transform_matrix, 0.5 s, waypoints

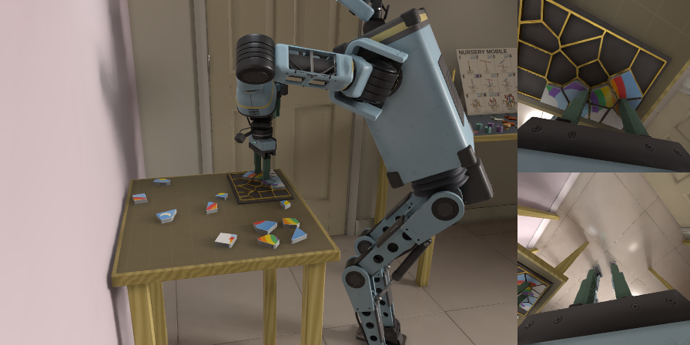R 477 -88 151, 0 1 -100, 0 -100 -1, 27. L 402 223 31, 0 0 -100, 73 -69 0, 57. Base. Camera -124 1465 542, 37 -86 -35, -92 -39 -1
right matrix: 1.000 0.001 -0.002 0.477 0.001 -1.000 0.007 -0.088 -0.002 -0.007 -1.000 0.151; gripper: 0.027
left matrix: 0.686 0.728 0.001 0.402 0.728 -0.686 0.000 0.223 0.000 0.000 -1.000 0.031; gripper: 0.057
base: 0.000 0.000 0.000

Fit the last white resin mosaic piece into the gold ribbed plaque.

left matrix: 0.686 0.727 0.000 0.402 0.727 -0.686 0.000 0.223 0.001 0.000 -1.000 0.038; gripper: 0.052
